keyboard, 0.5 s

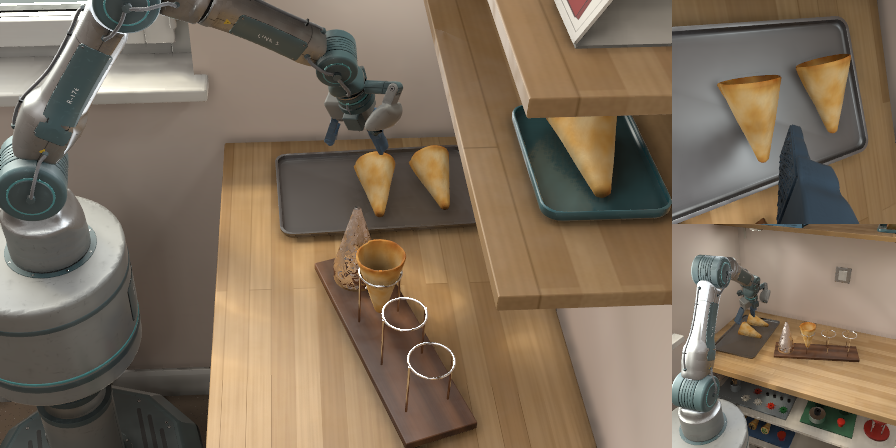R 84 1143 1531, 34 92 22, 89 -23 -40, 90. Base. Camera 1291, 0 66 75, 100 0 0

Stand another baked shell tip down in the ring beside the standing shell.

> d13 f21 w42 k8 q5 l1
